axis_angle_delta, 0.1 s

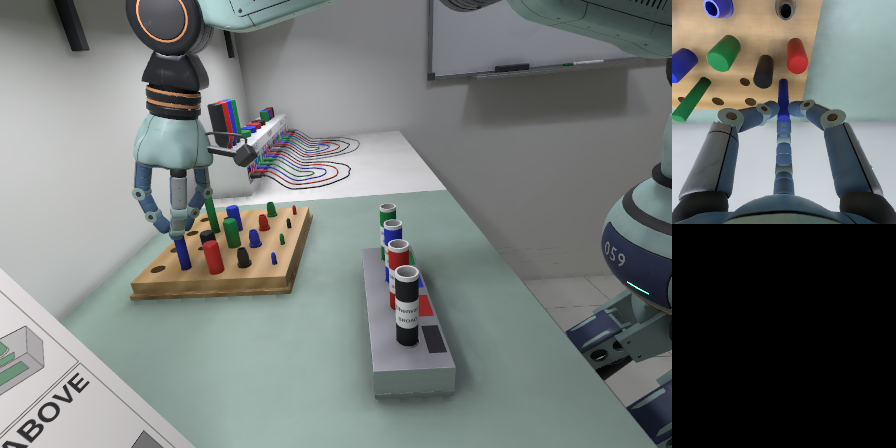R 727 78 96, 27 0 -96, 48 86 14, 12, tips 0 -15 147, 12 7 147, -11 6 147. Base. Camera 475 514 277, 6 -91 -41, -100 -3 -9

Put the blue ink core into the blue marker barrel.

position: 0.0 0.0 0.6; gripper: 0.0; thumb: 0.0 0.8 -0.4; index: -1.0 -0.6 -0.6; middle: 1.2 -0.6 -0.6
base: 0.0 0.0 0.0
